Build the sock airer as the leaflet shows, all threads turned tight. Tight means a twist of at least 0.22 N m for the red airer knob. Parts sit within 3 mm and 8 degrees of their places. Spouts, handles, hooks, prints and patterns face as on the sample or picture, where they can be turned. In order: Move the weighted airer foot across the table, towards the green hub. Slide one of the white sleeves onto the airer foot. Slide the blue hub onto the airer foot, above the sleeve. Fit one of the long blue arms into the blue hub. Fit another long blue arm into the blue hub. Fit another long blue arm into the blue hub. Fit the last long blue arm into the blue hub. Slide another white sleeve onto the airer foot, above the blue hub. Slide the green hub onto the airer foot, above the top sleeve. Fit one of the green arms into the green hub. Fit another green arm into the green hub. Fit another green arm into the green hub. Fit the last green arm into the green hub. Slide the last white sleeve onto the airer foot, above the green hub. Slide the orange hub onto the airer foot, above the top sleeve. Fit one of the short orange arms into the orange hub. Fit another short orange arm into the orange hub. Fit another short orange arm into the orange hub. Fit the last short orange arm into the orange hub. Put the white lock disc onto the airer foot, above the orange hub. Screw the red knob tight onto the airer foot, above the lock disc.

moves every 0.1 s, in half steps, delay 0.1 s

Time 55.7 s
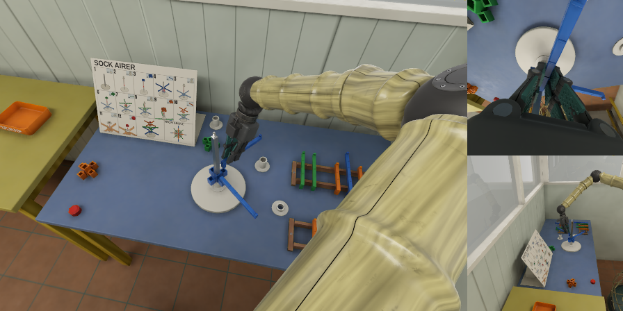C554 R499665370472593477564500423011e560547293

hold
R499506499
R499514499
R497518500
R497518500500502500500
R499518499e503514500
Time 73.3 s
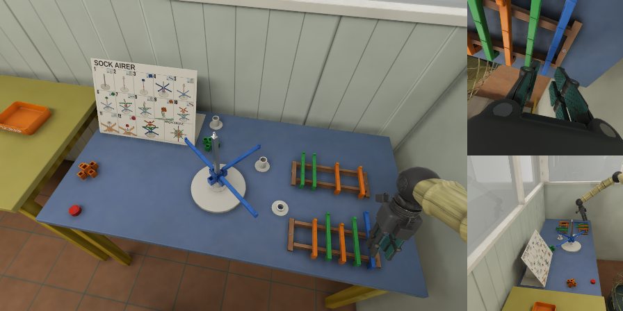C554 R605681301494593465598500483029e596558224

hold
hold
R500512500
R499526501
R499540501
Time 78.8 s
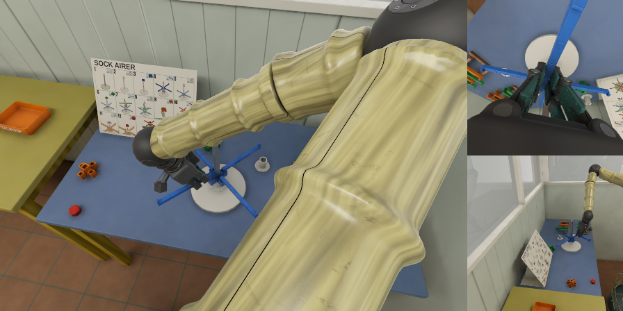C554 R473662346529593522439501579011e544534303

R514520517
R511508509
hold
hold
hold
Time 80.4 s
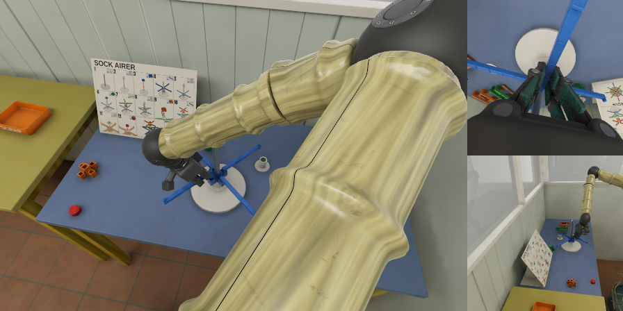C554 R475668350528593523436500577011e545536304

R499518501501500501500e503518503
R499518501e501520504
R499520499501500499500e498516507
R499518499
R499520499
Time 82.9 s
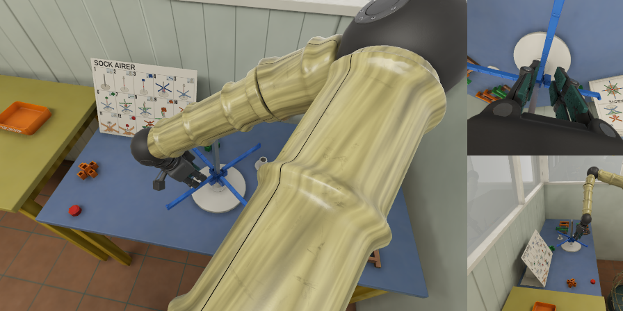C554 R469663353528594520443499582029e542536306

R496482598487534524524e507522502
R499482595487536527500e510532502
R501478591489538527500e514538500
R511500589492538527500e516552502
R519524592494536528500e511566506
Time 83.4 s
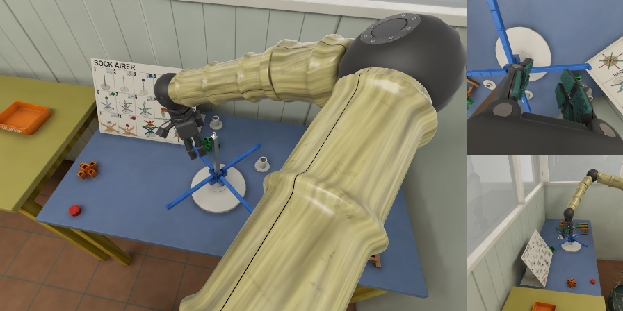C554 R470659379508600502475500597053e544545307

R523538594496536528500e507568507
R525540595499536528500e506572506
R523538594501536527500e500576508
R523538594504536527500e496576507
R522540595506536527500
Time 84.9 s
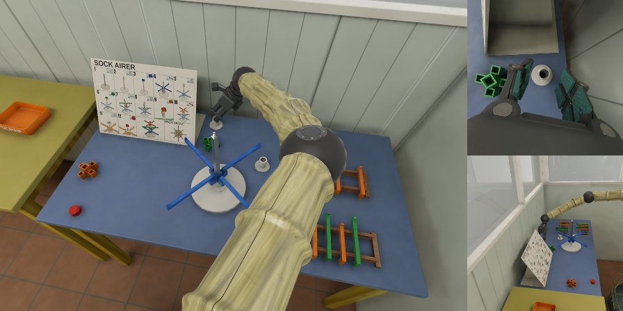C554 R485681438457587525550500586053e535591313

hold
hold
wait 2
R497500500
hold
hold
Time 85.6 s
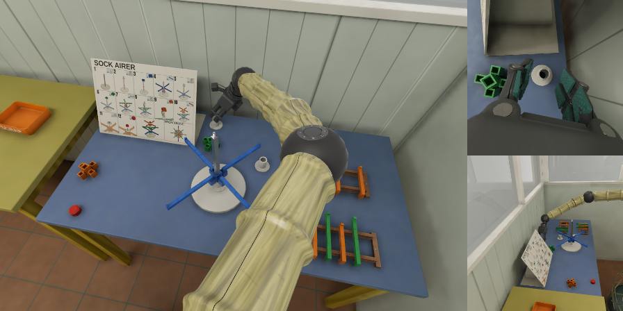C554 R484681438457587525550500586053e535590313

hold
R500514500
R500532500
R499548499
R500552500
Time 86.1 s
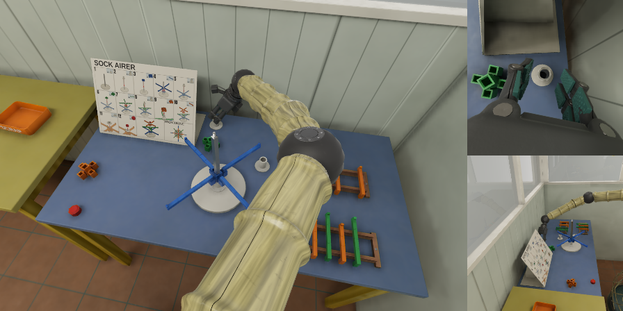C554 R484686438457587525550500586053e533594314

R499542499
R499526499
R500510500
hold
R500500500
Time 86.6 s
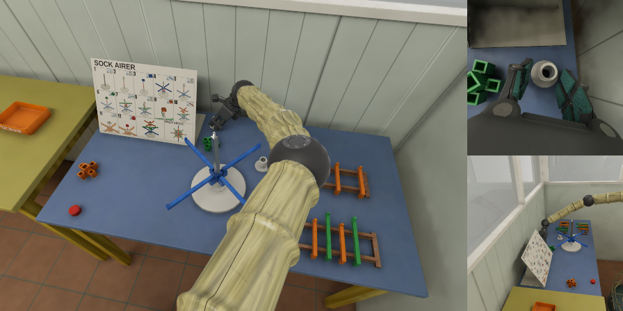C554 R484694438457587525550500586053e530598314

R499500499500500500460
R499500499500500500460
R500500500500500500460
R500498500500500500472
hold
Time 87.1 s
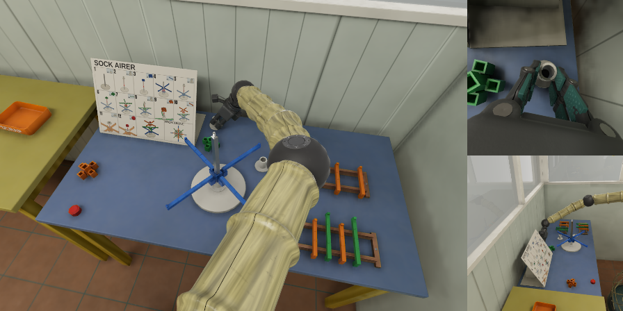C554 R484694438457587525550500586028e530598314

hold
R500500500
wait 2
R499488499
R500474497e514488495
R500450494500496500500e523476492
R500430486500490500500
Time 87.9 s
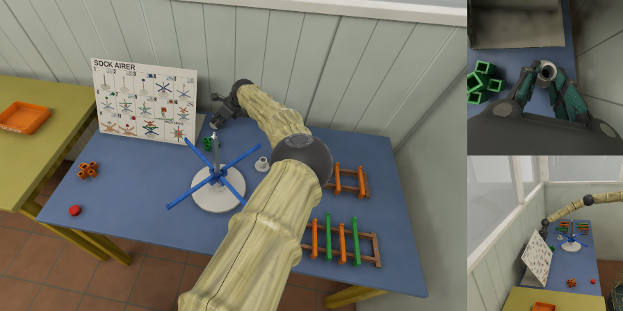C554 R484691437457587525550500587028e533595313

R499414467500480500500
R500410448499468501500
R502412435499460501500e553456469
R502416429499454501500e549462467
R502418426499452501500e545466469
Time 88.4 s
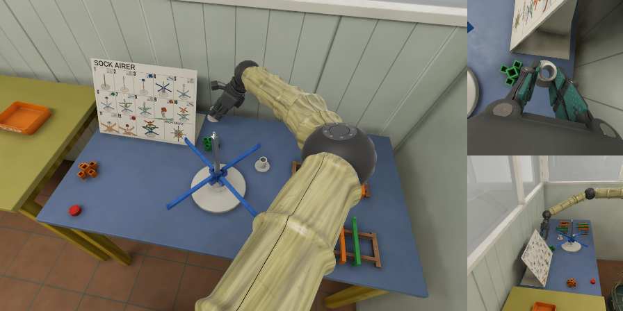C554 R485668425452587514526499597028e547581306

R502418426499452501500
R502418426497454500500
R502416426497454500500
R503418425497452500500e528464474
R506418425497452500500e527468477
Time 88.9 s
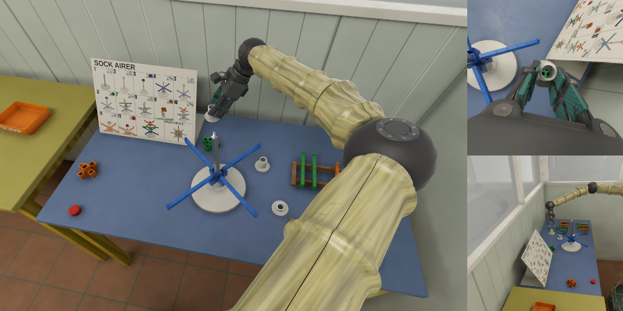C554 R485645405451587492483499599028e557570298

R502420426499452501500
R500420428499452501500
R502418426497454500500
R505416427497454500500e516462479
R509418428497452500500e513468482
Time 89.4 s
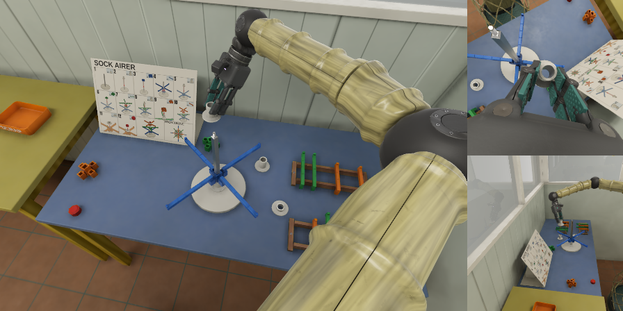C554 R487623384459587473443499582028e563559292

R516426432497452500500e512472483
R510464432497456500500
R500504434497464500500
R497518450497474500500
R498514472499484501500
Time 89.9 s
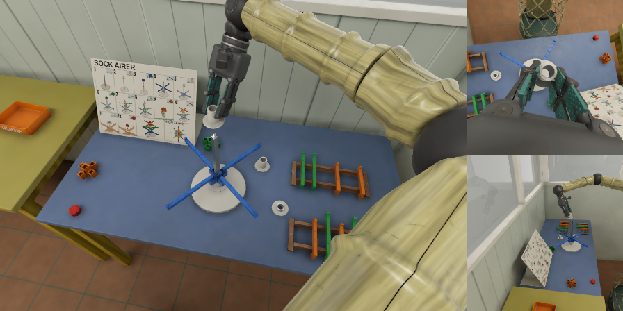C554 R489613366473587459416500555028e567555287

R496508487500492500500
hold
hold
hold
R499506499
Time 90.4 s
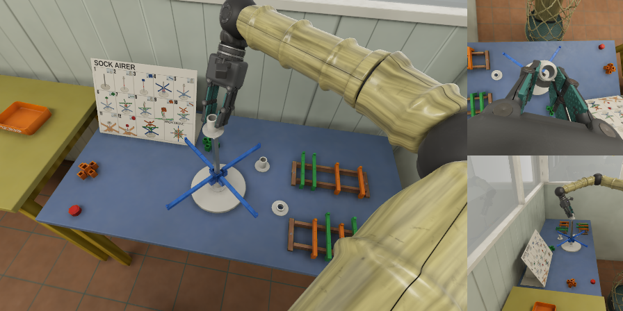C554 R488615363475587457413500550028e567556287

R500514497
R500518497
R499518499e498514504
R499518501e498516504
R500518500
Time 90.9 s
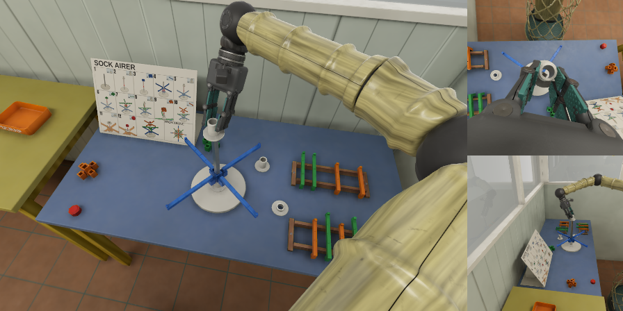C554 R488619363475587457413500550028e568558287

R499518499
R499520499
R499524501
R500532500
R500546500
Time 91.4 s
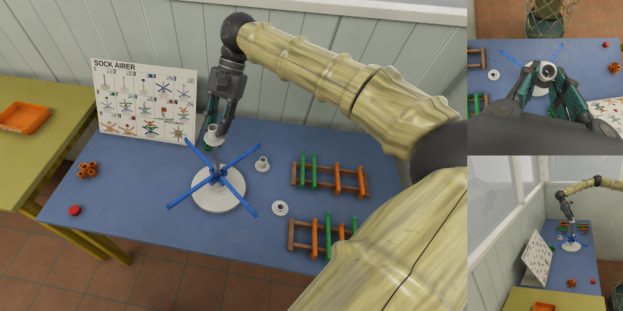C554 R489625363475587457413500550028e567561287

R499560499e498530504
R499568499e497534506
R497572497e496536507
R499572499
R499572499
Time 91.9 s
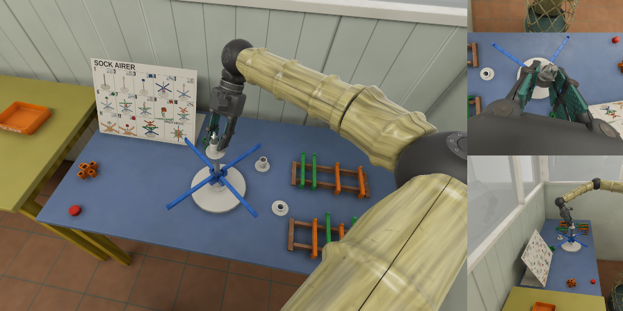C554 R489642363475587457413500550028e566569289

R499572499e494538506
R499572499e493536507
R499564499e491532508
R499552499e493526507
R499536499e494516506
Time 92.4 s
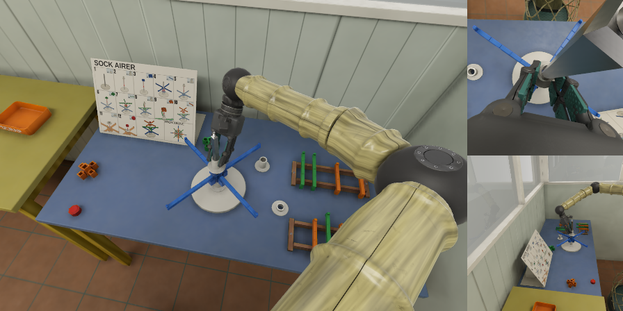C554 R489661363475587457413500550027e565578291

R499524499e496514504
R499516499e497508503
R499514499e497508503
Re499506501
hold
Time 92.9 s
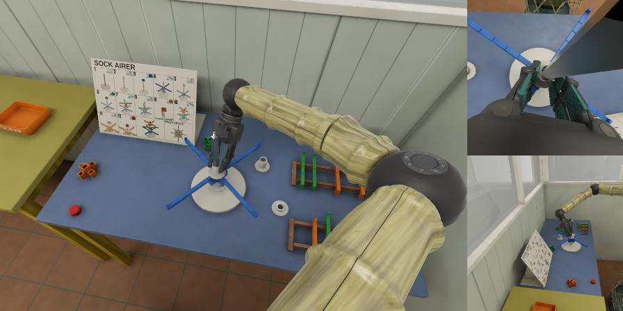C554 R489667363475587457413500550027e564580291

R499500499
hold
R499500499499500499519
hold
R499500501500500500500
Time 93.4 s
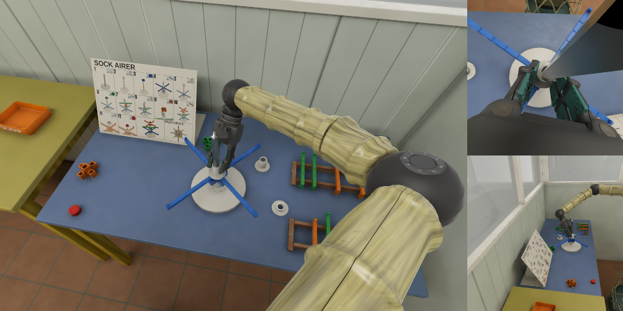C554 R488668363476587457413501550046e564580291

R500498500
R500498500
R503492506
R507486516
R516474529
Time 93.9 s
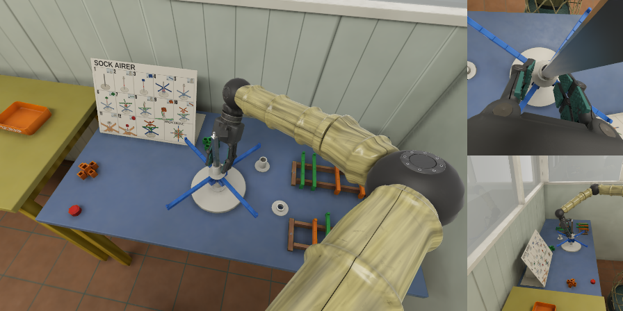C554 R489666365475587457413500550047e563579292

R520464542500502500500
R516468554499514501500e487496512
R507484560497530503500e486508514
R494506558497542503500e486516514
R483520549496548504500e491524505
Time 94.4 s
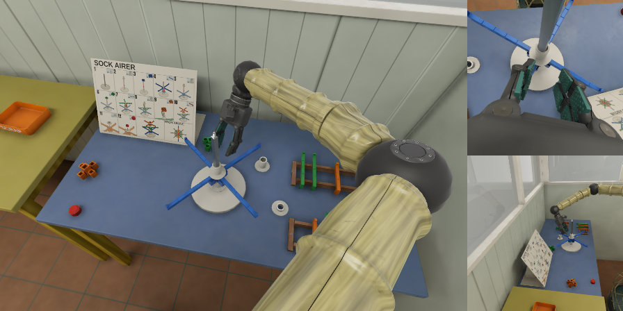C554 R492661379466586461425500566047e560579296

R478528543496552504500e496526501
R476530542496554504500e500528494
R475530543497554506500e502530493
R475532543498554507540e504526490
R476534542500554506540e507524487
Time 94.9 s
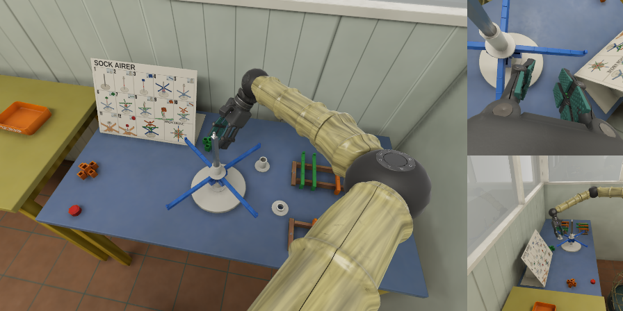C554 R486669391446582480466501594048e559587295

R478530543500554506540e506526489
R476530542501554507529
R476530545501554507500
R478532543503554506500
R478530540503552506500
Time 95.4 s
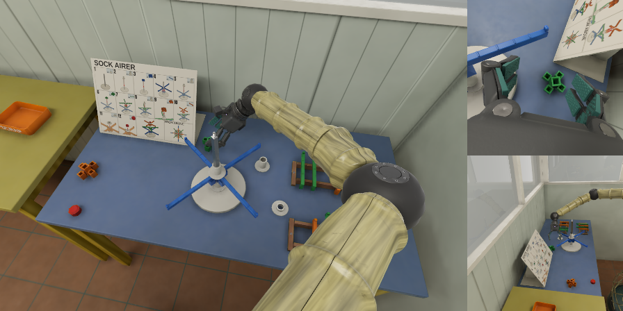C554 R481677404439578509516501599094e559592294

R481526535504546507500
R484520529504538504500e502510496
R488514520503526503500e499506501
R493508513503516503500e500500500
R497502506501508501500e501496499
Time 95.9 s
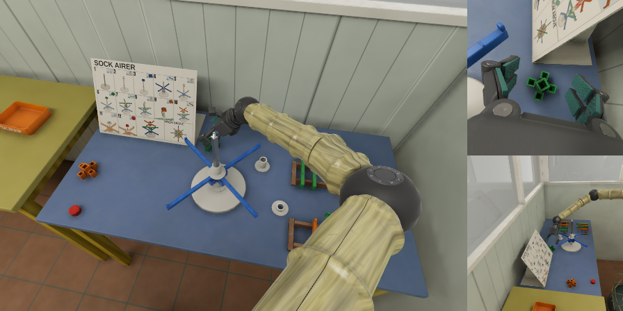C554 R477683411441575529545500590094e559593294

hold
hold
hold
R499516501
R500534500501502499500
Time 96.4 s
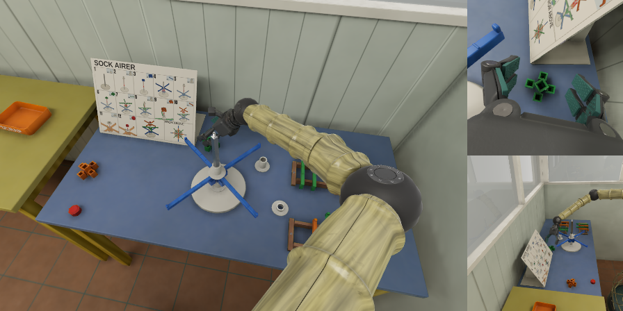C554 R477684411441575530545500589094e559594294

R499548499
R499552499
R499542499e490534498
R500526500
hold
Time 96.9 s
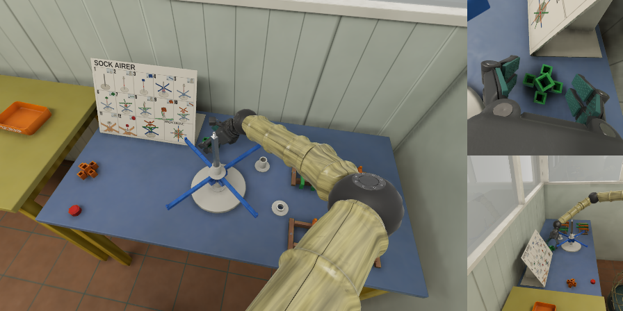C554 R477695411442575530546500589094e556601294

R500502500
R500500500500500500460
R500500500500500500460
R500498500500500500460
R500498500500500500460
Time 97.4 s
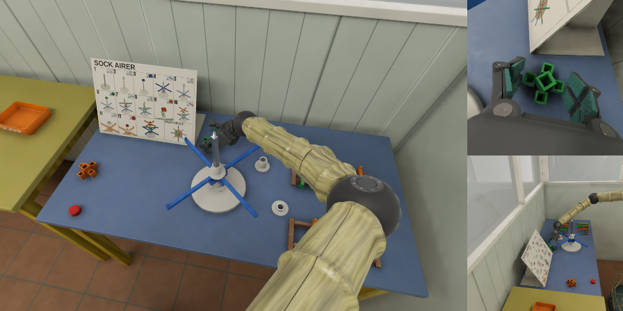C554 R477696411442575531546500589071e556601294

R499500499500500500490
R497500500500500500490
R500500500500500500490
R500498500
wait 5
R500490500
R500478500
R500456497
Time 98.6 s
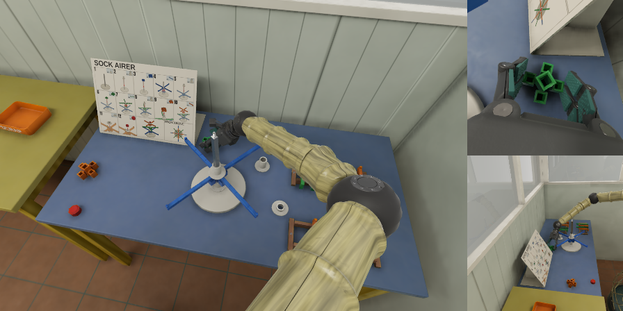C554 R477694411442575531546500589071e557600294

R502436493500498500500
R509420483499494499500e529454484
R512410472499492499500
R518408464499490501500
R521410458499488501500
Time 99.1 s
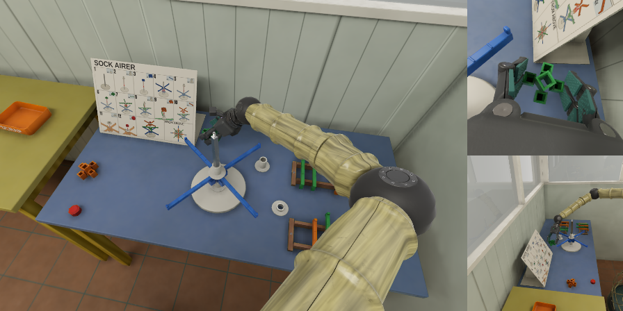C554 R479674406441576529543499590071e565586289

R522412454499488501500e541458459
R522410454499488501500e538464458
R524410455499488501500e535462458
R524410455500486500500e532462458
R521412455500486500500e529468458
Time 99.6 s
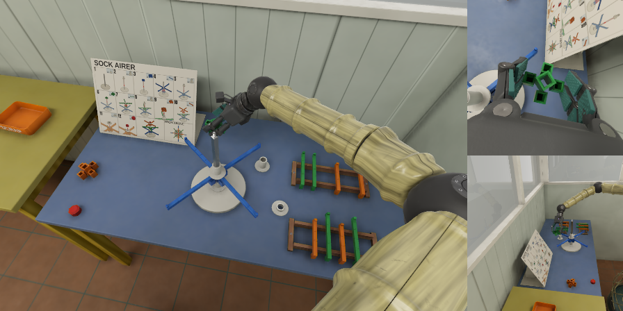C554 R486650394438575522533500594071e576574277

R521410455499488501500
R521412455499488501500
R524412455499488501500
R522410454499488501500e522474460
R517414451500486500500
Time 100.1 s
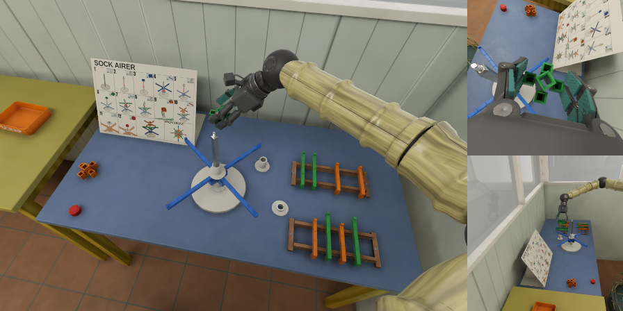C554 R492626382436575515523500597071e583565265

R500430439500486500500
R479452429497486500500
R468486431497488500500
R467512443499490501500e509510480
R475518463
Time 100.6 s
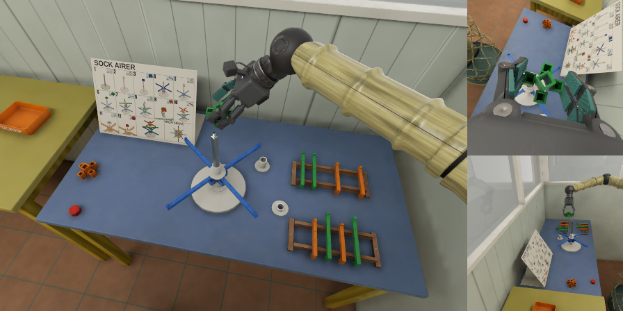C554 R489613364435576508512500599071e587561256

R485514478499496501500
R492506488
hold
hold
hold
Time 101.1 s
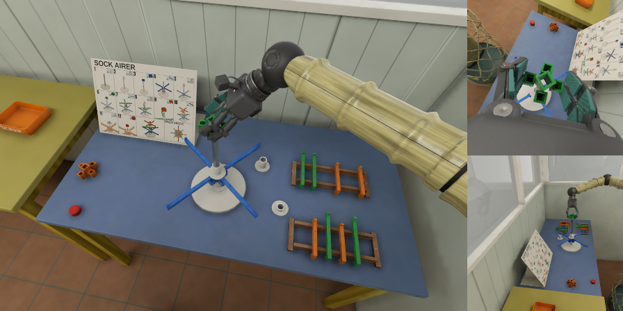C554 R486616360434575506509500600071e588562255

R500506500501500499500
R500512500
R500516500
R500518500
R497518500
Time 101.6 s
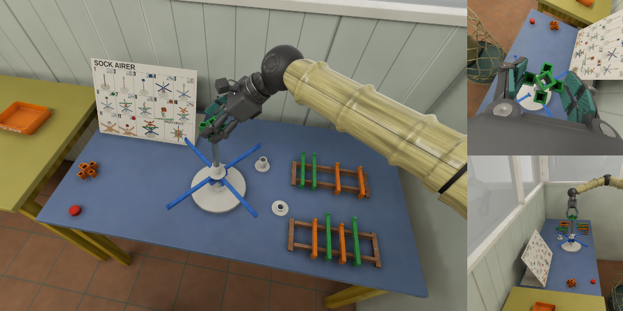C554 R487619360435575506509500600071e588563255

R497518500
R499518499
R500518500
R500520500
R497526500e498516504
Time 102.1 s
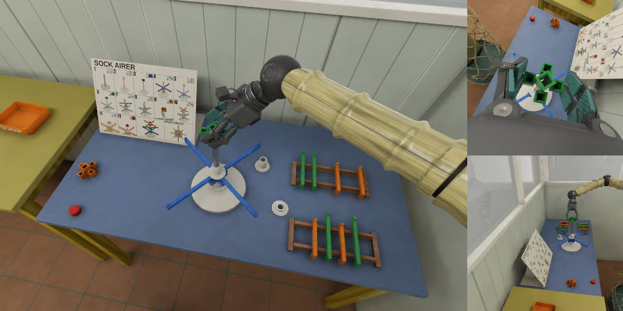C554 R487624360435575506509499600071e587564255

R497540500e500524503
R499554499
R499562499
R497568500
R497570500
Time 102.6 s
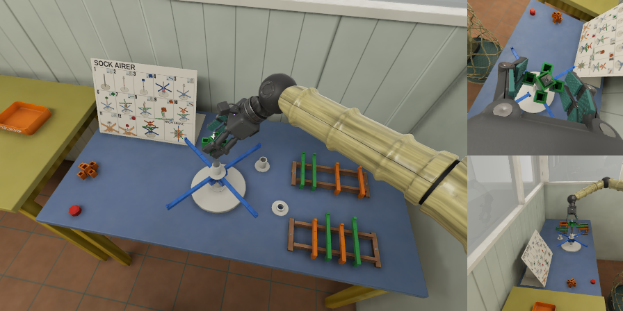C554 R487638360435575506509500600071e587571257

R497566500e496534507
R499558499e496528507
R499548499e496520507
R497532500
R499522499
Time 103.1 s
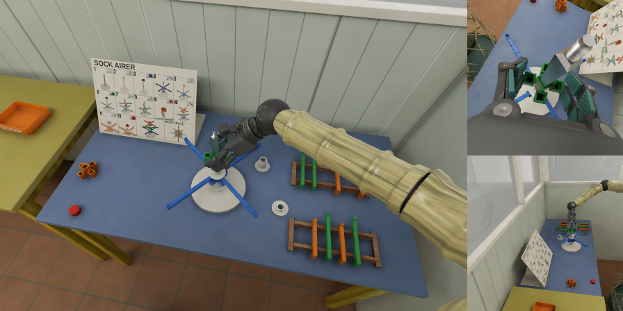C554 R487654360435575506509500600071e586577259

R499516499
R497514500
hold
hold
hold
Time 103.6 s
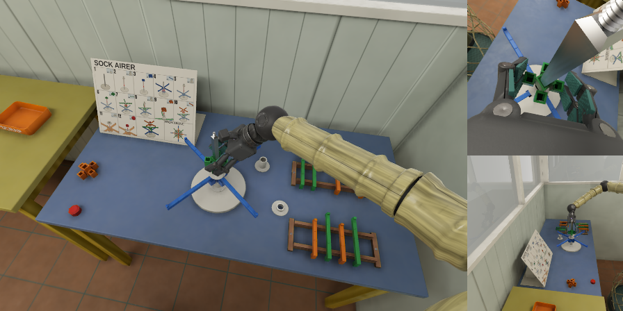C554 R487657360435576506509500600071e585578259

R499500499500500500519
hold
hold
hold
hold
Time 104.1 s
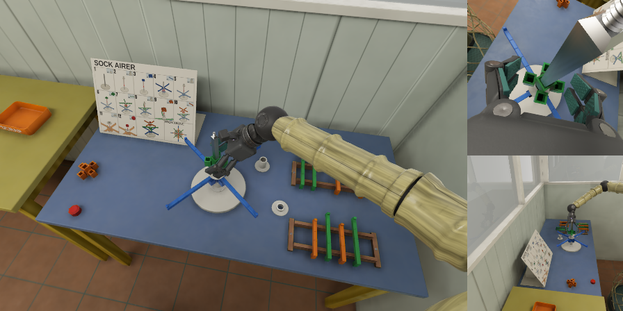C554 R487657360435575506509500600090e585578259

hold
R503496500
R510488499
R523478498
R538466497
R555464489499508496500
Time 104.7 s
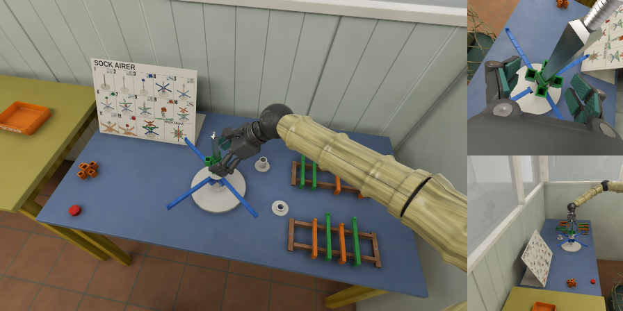C554 R492653360435575506509500600090e587576256

R568476476499518487500e525472440
R574498465496530479500e527472430
R575518457492540474500e524472430
R572528454491544473500e519476435
R572532454488544473500e516482444
